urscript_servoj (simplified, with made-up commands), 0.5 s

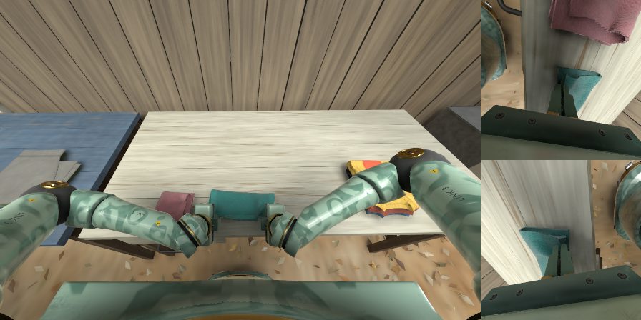R joints 74 27 -124 128 46 -95 60, 322 -91 810, 46 10 -88, -89 1 -46, 3. L joints 59 35 -109 129 42 -99 46, 323 94 811, 47 -11 -87, 88 -1 48, 3. Torso joints 350. Base. Head 0 52. Camera 136 0 1379, 61 0 -79, 0 -100 0
right: servoj([1.2924, 0.4734, -2.1685, 2.2323, 0.8006, -1.6610, 1.0412])
right: rq_move(249)
left: servoj([1.0269, 0.6064, -1.8948, 2.2437, 0.7252, -1.7312, 0.7949])
left: rq_move(249)
set_torso([0.350])
set_base([0.000, 0.000, 0.0000])
set_head([-0.0007, 0.9092])

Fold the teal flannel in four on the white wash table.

right: servoj([1.3079, 0.4822, -2.1624, 2.2346, 0.8533, -1.6027, 1.0011])
right: rq_move(190)
left: servoj([1.0524, 0.6080, -1.9016, 2.2468, 0.8016, -1.7090, 0.7841])
left: rq_move(194)
